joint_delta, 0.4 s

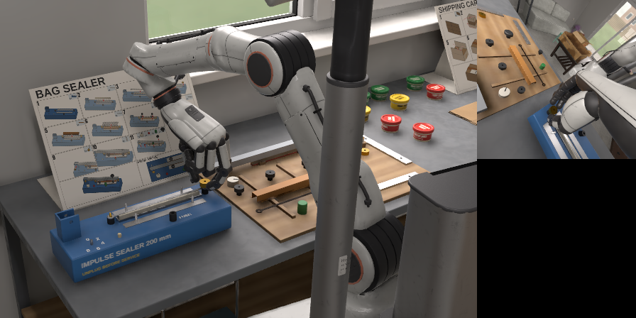R joints -18 32 79 -59 130 113, 560 94 103, 0 2 -100, -79 -61 -1, 25, tips 21 43 176, 33 90 178, 8 90 178, -14 57 94, -30 55 85. Torso joints 388. Base. Camera -729 631 887, 80 -39 -47, -43 -90 1

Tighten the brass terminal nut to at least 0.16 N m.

R424368698458201340499t500500500i500500500m500500500l501500500 B500500500
